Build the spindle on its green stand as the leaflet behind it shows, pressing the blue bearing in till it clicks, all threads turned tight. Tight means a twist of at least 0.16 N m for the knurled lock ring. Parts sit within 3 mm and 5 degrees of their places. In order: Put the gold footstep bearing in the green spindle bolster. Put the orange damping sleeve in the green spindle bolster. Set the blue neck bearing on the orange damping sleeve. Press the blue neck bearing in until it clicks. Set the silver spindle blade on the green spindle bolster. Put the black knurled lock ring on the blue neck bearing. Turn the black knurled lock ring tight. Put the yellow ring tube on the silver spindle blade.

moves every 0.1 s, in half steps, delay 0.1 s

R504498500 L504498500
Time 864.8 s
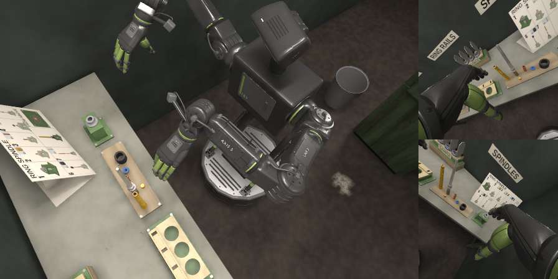C566 R451706413500600500425500434096t515488623i521606624m504606625r487607622l472604602e483687499 L482722329500600501575500567096t515512623i521394624m504394625r487393622l472396602e561693302

R504492500 L503492499
R503478499e500482500 L503478499e499482502
R503460499e500466500 L504462502e499464502
R503450499e500456500 L504450502e499456502
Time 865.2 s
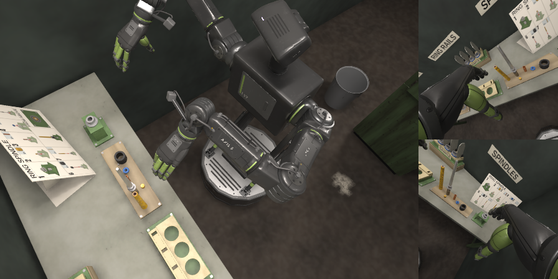C566 R451703413500600500425500434096t515488623i521606624m504606625r487607622l472604602e484686498 L482719329500600501575500567096t515512623i521394624m504394625r487393622l472396602e561692303

R504452500e500456500 L503452499e497456501
R504458502e499460502 L503458499e498458499
R504472502e497472503 L504474500e499468497
L504490500
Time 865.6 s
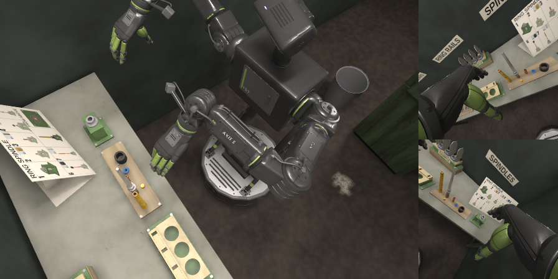C566 R451693413500600500425500434096t515488623i521606624m504606625r487607622l472604602e484676498 L482709329500600501575500567096t515512623i521394624m504394625r487393622l472396602e561682303

hold
hold
hold
hold
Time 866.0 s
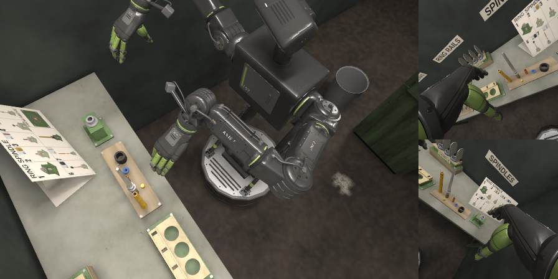C566 R451693413500600500425500434096t515488623i521606624m504606625r487607622l472604602e483675499 L482709329500600501575500567096t515512623i521394624m504394625r487393622l472396602e561680302

B502499499
B512497494
R501498498 L500498500 B525493486
B537489480
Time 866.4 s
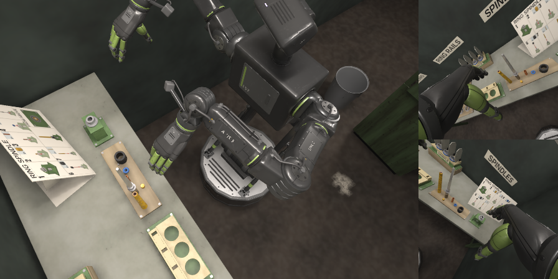C566 R450692414499600500424499435096t515488623i521606624m504606625r487607622l472604602e482674498 L480708330499600500575500566096t515512623i521394624m504394625r487393622l472396602e558680302

B542487478
B541487479
B533490482
B521494488
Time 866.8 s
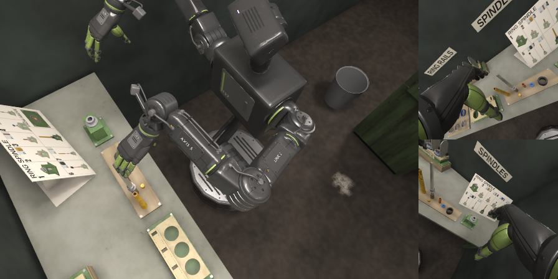C566 R430694413500600500420500440096t515488623i521606624m504606625r487607622l472604602e472674497 L454710327501600501580499561096t515512623i521394624m504394625r487393622l472396602e535680296

hold
hold
hold
hold
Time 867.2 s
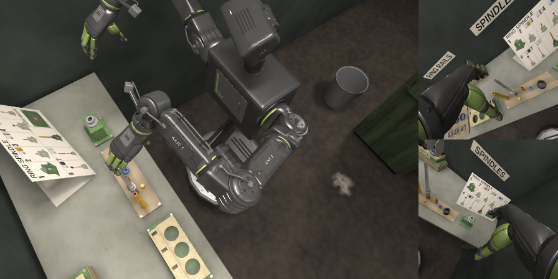C566 R429693414500600500419500441096t515488623i521606624m504606625r487607622l472604602e469675497 L452709328500600501580500559096t515512623i521394624m504394625r487393622l472396602e529680294

hold
hold
hold
hold
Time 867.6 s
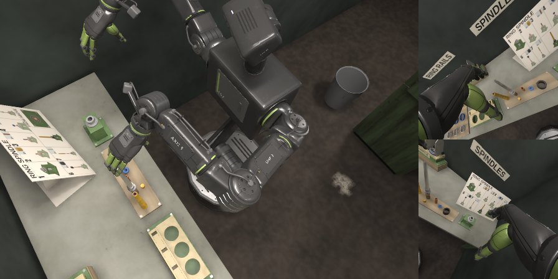C566 R428693414500600500419500441096t515488623i521606624m504606625r487607622l472604602e469674497 L451709328500600501580499560096t515512623i521394624m504394625r487393622l472396602e528680294

hold
hold
hold
R501500496499500498500
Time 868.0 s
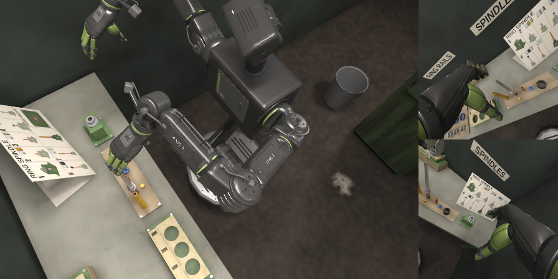C566 R429693414499600500419500441096t515488623i521606624m504606625r487607622l472604602e469674497 L452709328500600501580500560096t515512623i521394624m504394625r487393622l472396602e528680294

R504500493493502496500
R510500488486506492500
R515498484481508486500e502508507
R519498479476508482500e504508507
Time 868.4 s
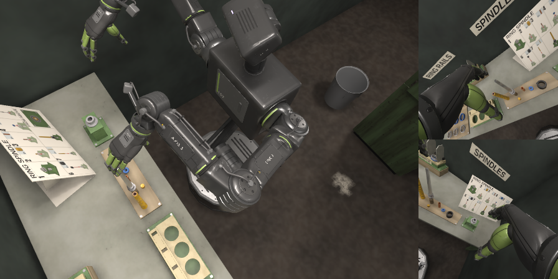C566 R429693412503600494418499442096t515488623i521606624m504606625r487607622l472604602e468676497 L452709328500600501580500560096t515512623i521394624m504394625r487393622l472396602e528680294

R523496473470510476500e502514509
R524492468465512471500e501516511
R526486464460516465500e501518511
R527480460456518458500e497522510
